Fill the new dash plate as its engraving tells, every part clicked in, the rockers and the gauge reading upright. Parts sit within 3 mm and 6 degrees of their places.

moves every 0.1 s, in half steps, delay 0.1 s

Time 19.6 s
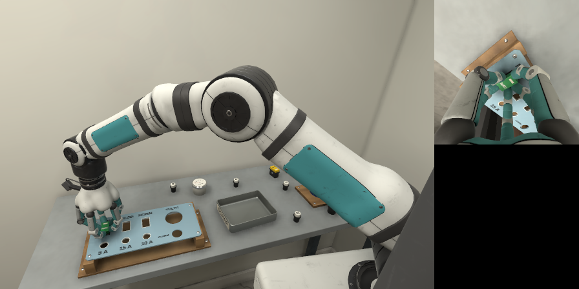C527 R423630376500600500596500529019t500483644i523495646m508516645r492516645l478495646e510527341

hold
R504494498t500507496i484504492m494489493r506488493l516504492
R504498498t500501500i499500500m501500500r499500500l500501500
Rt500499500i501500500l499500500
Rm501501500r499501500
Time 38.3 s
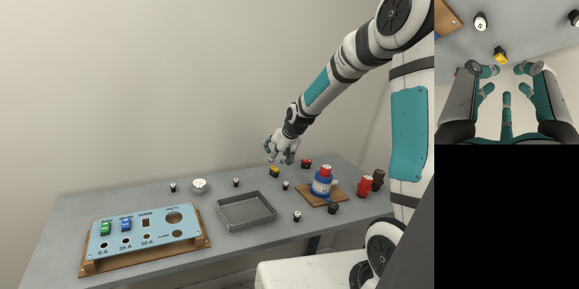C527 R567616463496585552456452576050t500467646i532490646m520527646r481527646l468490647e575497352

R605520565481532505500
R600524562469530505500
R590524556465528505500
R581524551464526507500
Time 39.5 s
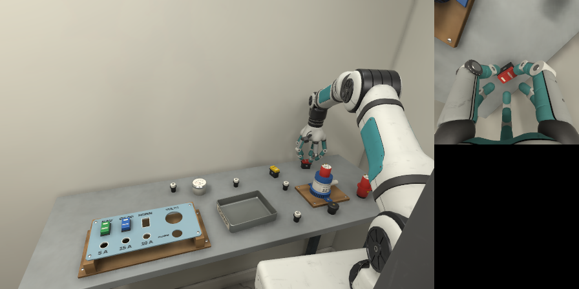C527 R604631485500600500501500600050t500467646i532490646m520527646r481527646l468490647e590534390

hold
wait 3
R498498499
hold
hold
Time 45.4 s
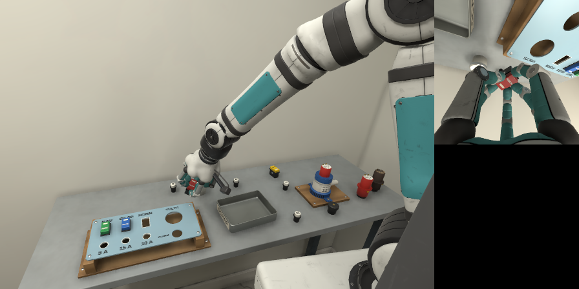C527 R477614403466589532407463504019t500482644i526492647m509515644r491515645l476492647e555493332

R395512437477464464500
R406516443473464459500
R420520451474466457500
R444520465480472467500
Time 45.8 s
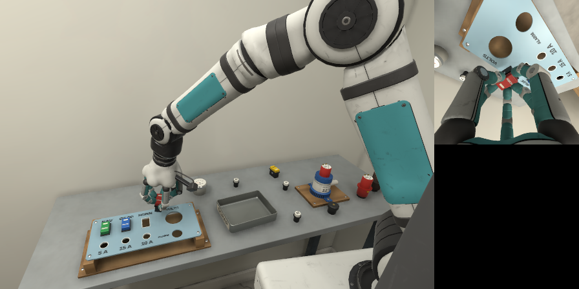C527 R455618389487599508402489482019t500482644i526492647m509514644r491515645l476492647e534504339

R470520480489482482500
R491512492495490493500
R499502495l533512477
hold
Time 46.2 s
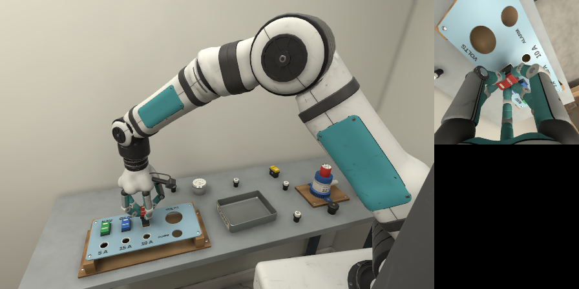C527 R449622385501600500404500471019t500482644i526492647m509514644r491515645l476492647e527509341

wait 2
Ri466510477
R503498499
R504498500
hold
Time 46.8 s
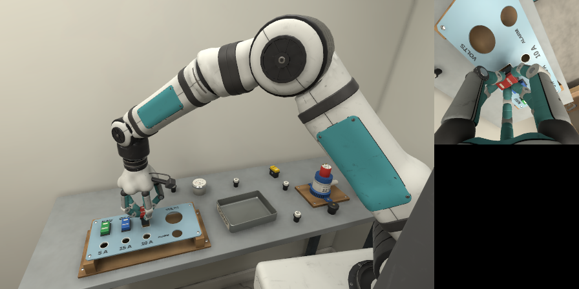C527 R449622385500600500404500471019t500482644i526491647m509514644r491515645l476492647e527509341

hold
hold
R500502500
R500506500
R501508498
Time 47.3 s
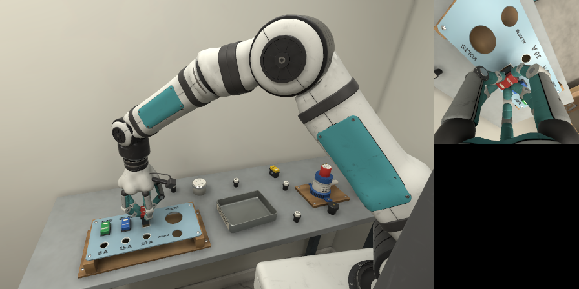C527 R449622385500600500404500471019t500482644i526491647m509514644r491515645l476492647e527510341

R503508499
R503508499
R503506499
R501502498
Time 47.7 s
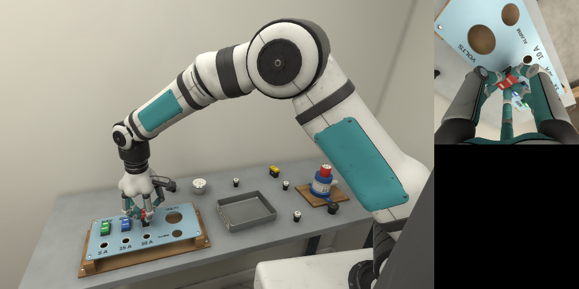C527 R449625385500600500404500471019t500482644i526491647m509514644r491515645l476492647e526511342

Rm503481491
Rr497477488l534511476
hold
R503498499
R503508499
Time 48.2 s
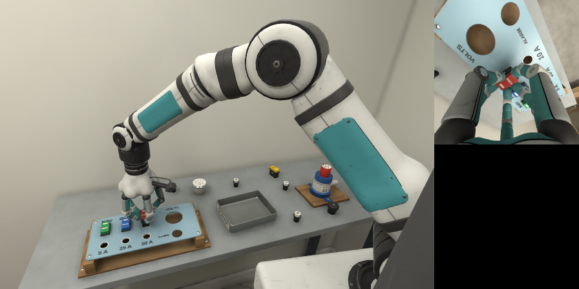C527 R449625385500600500404500471019t500482644i526491647m509514644r491515645l477492647e526511342

R504518498
R502522497
R502524497
R503520499i465510476r497477489
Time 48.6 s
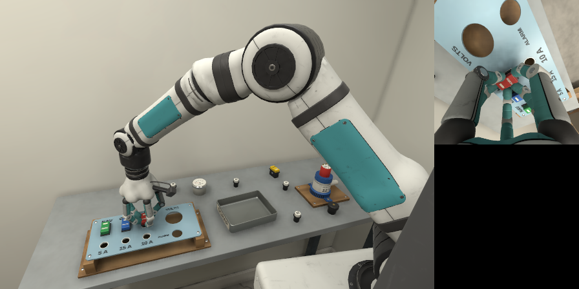C527 R449630385500600500404500471019t500482644i526491647m509514644r491515645l477492647e524512343

R503516499t500516491i469510481m488481485r513480484l531511480
R503524499
R503530499
hold
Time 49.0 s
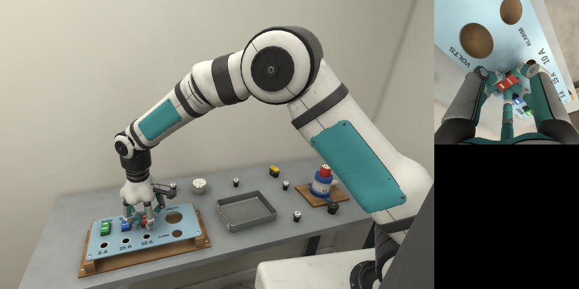C527 R449630385500600500404500471018t500483645i526491647m508515644r493516644l477492647e524513343

R502526497
R502516497
R504504498
R503498499
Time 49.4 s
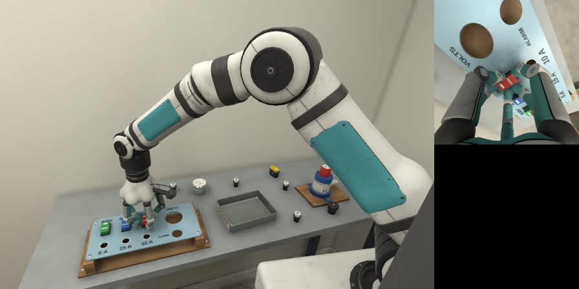C527 R449630385501600500404501471018t500483645i526492647m508515644r493516644l477492647e524513343

R503494499
R501492498
hold
hold
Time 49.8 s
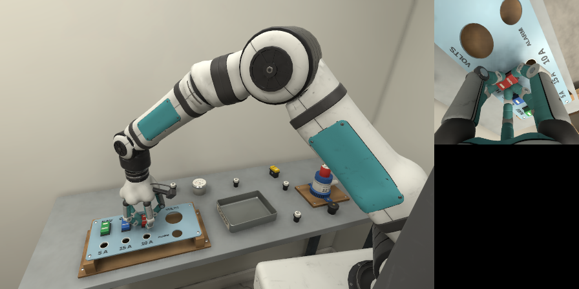C527 R449630385501600500404501471017t500483645i526492647m508515644r494515644l477492647e524513343

R501494498t500508495i483505492m494490493r505489493l517506491
R501496498t500499500i499500500m500499500r499501501l501500500
Ri501500500m500501500l499500500
Ri501500500r499501500l499500500
R503498499t500500499i501500499m500500499r499501499
Rt500500499m501500499r499501499l499500499
Rt500495500i504499499m504504500r496505500l496499499
Rt500489501i506498500m508508502r492507502l494498500
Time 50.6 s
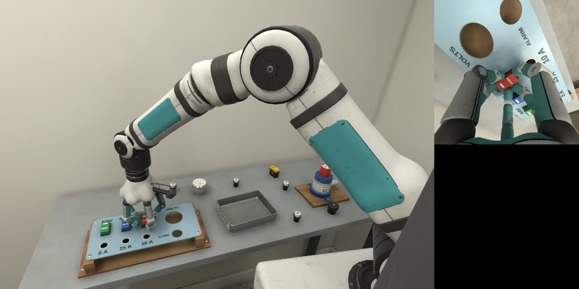C527 R449630385500600500404500471023t500480645i529491647m509517644r492517644l474491647e524513343

Ri505498500m508508502r492507502l496499500
Rt500494501i502499500m506505502r494505502
R504496498t500501501i498501500m501500501r498499501l503501500
R507486500t500503501i495501500m499497501r500497501l505502500
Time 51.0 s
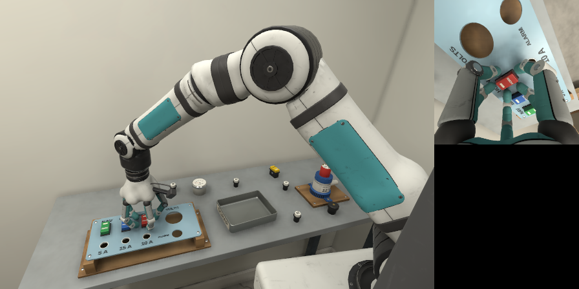C527 R449630385500600500404500471043t500469646i534489647m517524646r484524646l470490647e524512343

R518472506502500504500t500504501i495501500
R549462519510502515500t500503500i495501500
R580458533517502526500i495502500
R602462543525504533500
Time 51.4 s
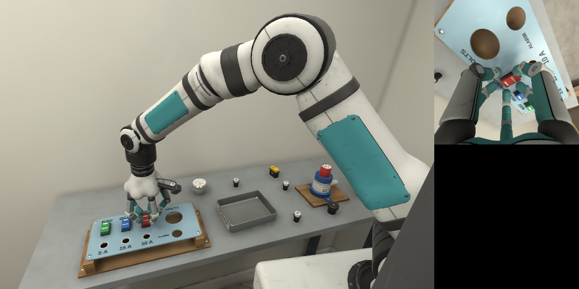C527 R456624388492600505404494471037t500474647i528491647m516521647r484521647l475492647e536503340

R614474547530508536500
R617484549532508532500
R617490549530508524500
R616494551524510511500
